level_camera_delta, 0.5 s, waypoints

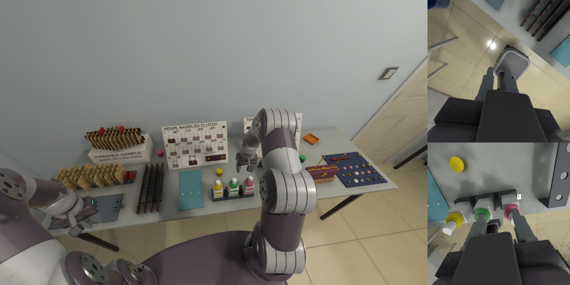R 162 709 477, 0 100 1, 99 0 16, 54. L -439 615 186, 0 100 0, 85 0 53, 22. Base. Camera 915, 0 72 69, 100 0 0

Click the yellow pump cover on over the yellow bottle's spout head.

R376636597500491501500 L500500501500500500500 B500500500
